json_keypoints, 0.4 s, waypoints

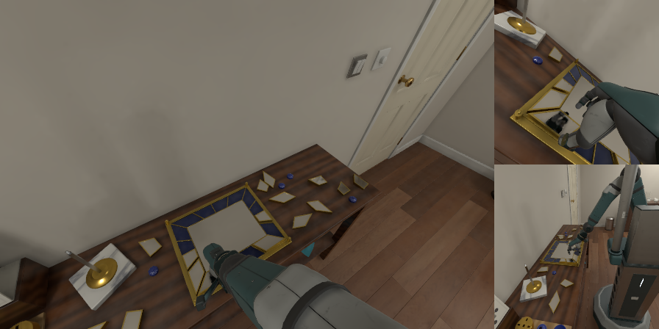R 8 459 854, -8 -5 -100, 3 100 -5, 40, tips 15 10 125, 15 87 125, 7 43 74. Base. Head 57 46. Camera -17 241 1514, 38 59 -72, 84 -54 0
{"arm": {"points": [16.9, 465.4, 973.3, 6.7, 429.1, 855.4, 8.8, 489.2, 852.1], "thumb": [15.5, 9.7, 124.5], "index": [14.9, 86.7, 125.4], "middle": [6.6, 43.1, 74.0]}, "base": [0.0, 0.0, 0.000], "head": [1.000, 0.798]}

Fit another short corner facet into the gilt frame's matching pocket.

{"arm": {"points": [165.2, 486.2, 976.9, 161.7, 453.8, 857.6, 174.5, 512.1, 856.4], "thumb": [15.4, 9.6, 124.8], "index": [15.5, 84.5, 125.5], "middle": [6.6, 43.1, 74.2]}, "head": [0.999, 0.798]}
